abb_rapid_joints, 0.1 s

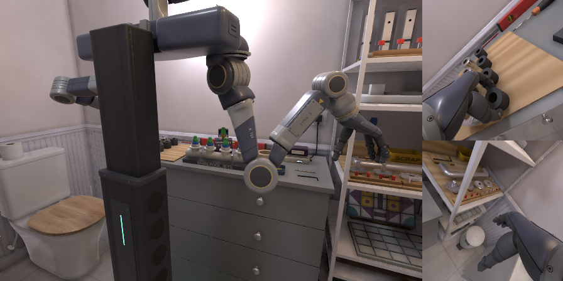R joints 103 29 -30 118 22 -105 1, 209 -564 189, 0 1 -100, 50 -87 -1, 96, tips 15 -12 123, 21 106 124, 4 106 125, -13 107 122, -28 104 102. L joints 105 81 -123 110 44 -29 35, 361 410 48, 0 0 -100, -100 -10 0, 51, tips 15 -13 124, 23 -78 125, 6 -79 125, -10 -41 66, -21 -39 59. Torso joints 681. Base. Camera -524 -485 388, 85 47 -24, 48 -88 -1
T_ROB_R: MoveAbsJ [103.2,28.7,-30.1,118.4,21.8,-104.9,1.3], vmax, fine, tool0;
T_ROB_R: g_MoveTo 96.0;
T_ROB_R: Set_thumb [15.0,-12.0,123.1];
T_ROB_R: Set_index [21.1,105.6,124.2];
T_ROB_R: Set_middle [4.0,106.3,125.3];
T_ROB_R: Set_ring [-12.5,106.7,121.6];
T_ROB_R: Set_little [-28.1,104.4,102.2];
T_ROB_L: MoveAbsJ [105.4,80.6,-123.2,110.2,44.2,-29.5,35.4], vmax, fine, tool0;
T_ROB_L: g_MoveTo 50.7;
T_ROB_L: Set_thumb [15.2,-13.2,124.1];
T_ROB_L: Set_index [23.4,-78.4,125.0];
T_ROB_L: Set_middle [6.0,-79.4,125.3];
T_ROB_L: Set_ring [-9.8,-40.6,66.0];
T_ROB_L: Set_little [-21.4,-38.7,59.5];
Set_torso [681.1];
Set_base [0.0,0.0,0.0];

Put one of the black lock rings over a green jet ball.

T_ROB_L: MoveAbsJ [105.5,80.3,-123.2,110.2,43.9,-29.6,35.5], vmax, fine, tool0;
T_ROB_L: g_MoveTo 42.7;
T_ROB_L: Set_thumb [15.2,-17.2,124.1];
T_ROB_L: Set_index [23.4,-73.4,125.0];
T_ROB_L: Set_middle [6.0,-74.4,125.3];
T_ROB_L: Set_ring [-9.9,-40.7,65.5];
T_ROB_L: Set_little [-21.0,-39.0,59.6];
Set_base [-0.2,0.2,0.0];
